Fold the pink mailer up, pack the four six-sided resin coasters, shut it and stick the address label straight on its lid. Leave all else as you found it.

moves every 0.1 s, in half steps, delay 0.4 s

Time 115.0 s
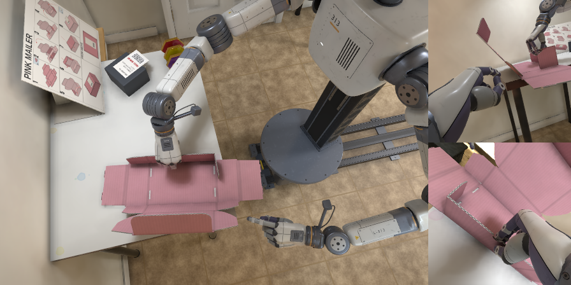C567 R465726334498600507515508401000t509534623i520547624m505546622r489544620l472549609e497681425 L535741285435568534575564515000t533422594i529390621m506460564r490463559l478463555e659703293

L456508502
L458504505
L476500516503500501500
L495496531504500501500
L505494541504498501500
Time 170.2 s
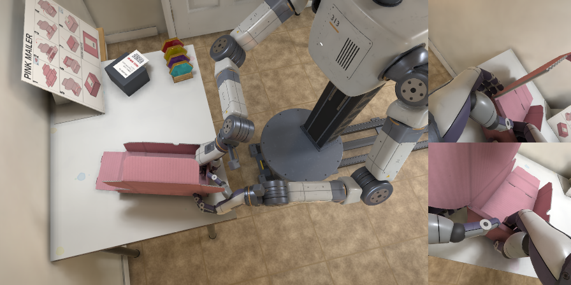C567 R493732325511597478401510495007t515544623i521566624m504567624r488568622l472567610e508697419 L487719307420516557553475581059t512500624i521426625m503425623r488425622l472405607e619725310

Ri500496499 L494528508490500501500m501503501
R503498497i500495499r500499500 L496532508479502500500i500502500m501503500
Rr500499500 L494534508467506502500i501501499m500503499
L493534511461508504500i502499499m499502498
Rt500501500i500493498r500499500 L494536513463506504500i503498498m498501498
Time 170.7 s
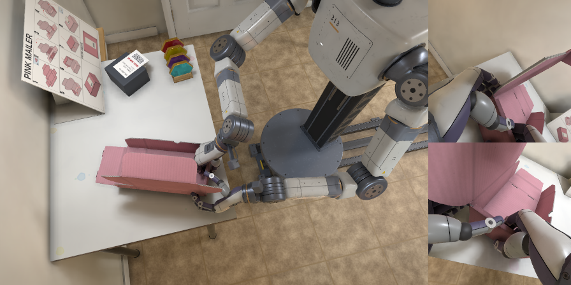C567 R493732325511597478401510496007t515545623i521567625m504567624r488567622l472567610e508697419 L485720308417513554551477583060t514501624i520426626m504425626r488425622l472405607e617727315

Rm500498500 L494534513475504502500m499499500
Rr500498499
Rt501504498i500495499m500499500
Rr500499500
Rt501504498l501499500
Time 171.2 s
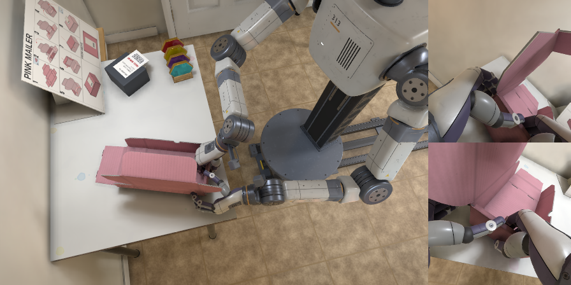C567 R493732325510597478401510496007t515546622i521569625m504568624r488566622l472567610e508697419 L485723308419521554556501583057t537499623i523425624m503429624r488425622l472405607e619725311

Ri500494499m501498500
Rt500503499
R499500496t500501500i500497500m500499500
R497500497t500499500i500501500m499500500r500501500l499501500
R495500497t500498500i500502500m499503500r500503500l499503500
Rt500498500
R496484499500506506500i500501500r500501500l500502500
R494456502504518518500r500499500
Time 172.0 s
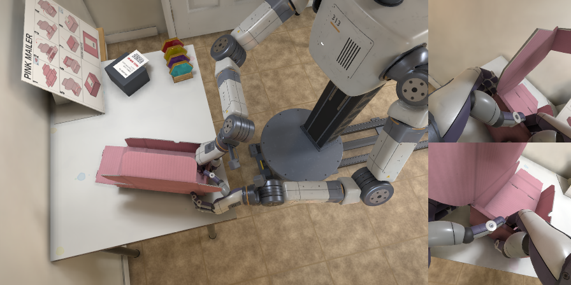C567 R493732325510597478401510496007t516547622i520569625m504568625r488566622l473566609e508697419 L485724308419521555557501582058t538499623i523424624m503427625r488425622l472405607e619724310

R496428506504518518500m500498500r500498500
R496412514503510510500t500490501i500498500m501495500
R497422541t500488502i500495500m501495500e469468521
R498450577500500500500t500490501i500493500e450464558 Li496505501m501499500
R497482600t500494501i501495500l500499500e443466590 Li495506501
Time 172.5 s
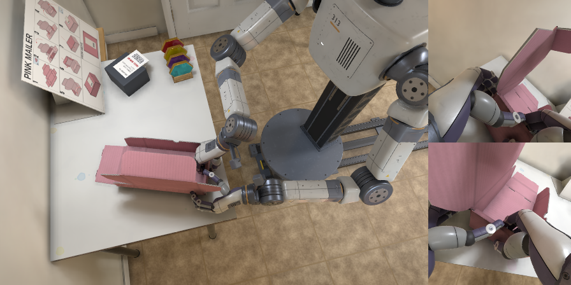C567 R492728325504598478400504501012t515544622i520572625m503571625r488568622l472569610e508695417 L485724309419521555556501583058t538499623i523424624m503427625r488425622l472405607e619725310

R494500609t500495501e455482601 Li495507501
R495518594e475504590 L496530506492498496500i497507501
R496536571t500497500 Li500506500
R496546539i500501500 Li503504500
R494552515t500499500
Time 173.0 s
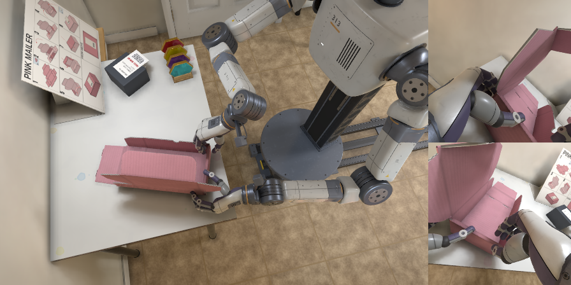C567 R493712336498598479400499505018t515533624i520566626m504566625r488566622l472569610e499687426 L485724309419521555556501583058t538499623i521425625m504427625r488425622l472405607e618725311

R494544489
R493526473
R495512464
R495506464
R493504473
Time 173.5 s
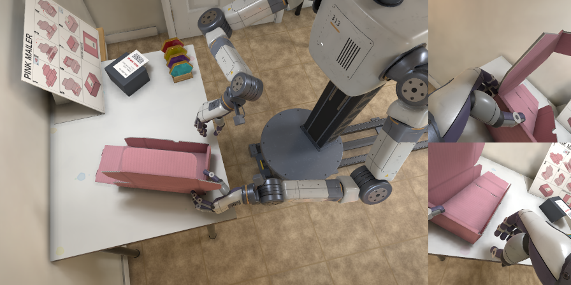C567 R493719354499598479400500505022t515528624i521566626m504565625r488566622l472568610e497691442 L485724309419521554556501583057t538499623i520429626m504426625r488425622l472405607e618725311

hold
hold
hold
hold
R497474503t500491500i500509500m500509500r500508500l501508500e492484501
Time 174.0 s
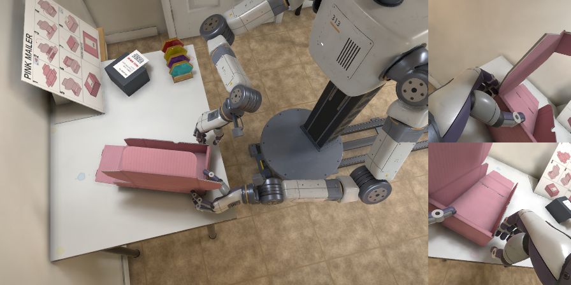C567 R492723347499598479400500505022t515528624i521565625m504565625r488566622l472568610e499692436 L485724309419522554556501583056t538499623i521429626m504426625r488425622l472405607e618725311

R495448504501500497500t500490500i500513500m500510500r500510500l501510500e486470496
R478438478506500492500i500513499
R464454440511498484500i500505500 Li501493499
R451482415515496480500i500499500e501438420
R452512410513496481500t500499500e510446421 Li501493498
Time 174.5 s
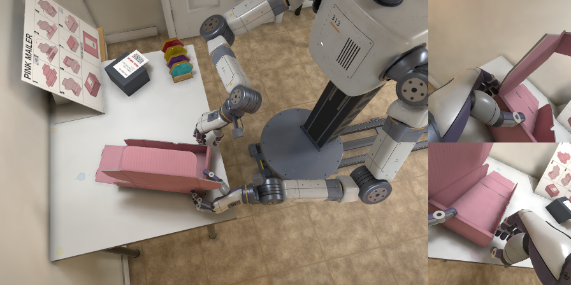C567 R492722347499598479400500505023t515528624i521566625m504566625r488566622l472568610e498691435 L485724309419522554556501583056t538499623i521429626m504426625r488425622l472405607e618725311

R464534442507498489500e513476449 Li500500499
R484542476503500495500i500499500 Li500503500
R491536497501500497500
R490526501501500497500
R489522499503500495500
